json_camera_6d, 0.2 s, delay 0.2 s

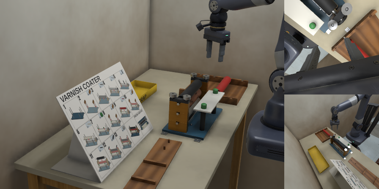R 313 -162 1687, -2 93 37, -58 -32 75, 60. Base. Camera 705, 2 -93 -37
{"arm": {"position": [0.313, -0.162, 1.687], "rotation": [-0.818, 0.200, -0.540, -0.575, -0.316, 0.754], "gripper": 0.060}, "base": [0.000, 0.000, 0.000]}

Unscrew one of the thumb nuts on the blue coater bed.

{"arm": {"position": [0.272, -0.118, 1.698], "rotation": [-0.999, -0.033, 0.018, 0.029, -0.365, 0.930], "gripper": 0.060}, "base": [0.000, 0.000, 0.000]}
